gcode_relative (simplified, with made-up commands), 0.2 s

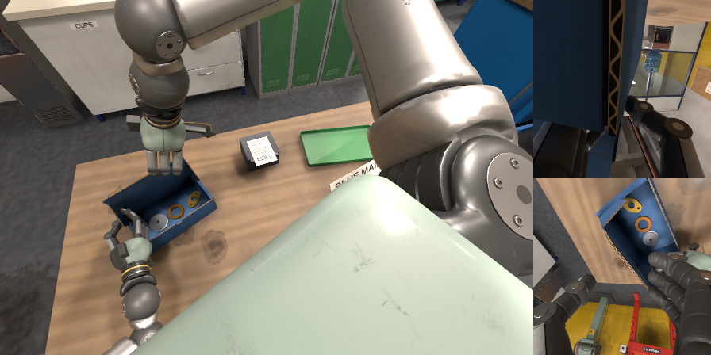R 509 -75 301, 35 16 -92, -84 49 -23, 60, tips 0 -40 145, 23 37 147, 0 38 147, -23 38 147. L 546 103 118, 98 -18 -4, 18 98 1, 0, tips 0 10 143, 23 -5 144, 0 -5 146, -23 -6 146. Base. Head -39 57. Camera 107 -45 719, 42 -34 -84, -63 -78 0

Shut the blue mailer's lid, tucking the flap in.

T1 G91 G1 X23.5 Y40.2 Z8.3 A-7.4 B4.2 C11.5 S59.6
T2 G91 G1 X0.2 Y0.5 Z-0.2
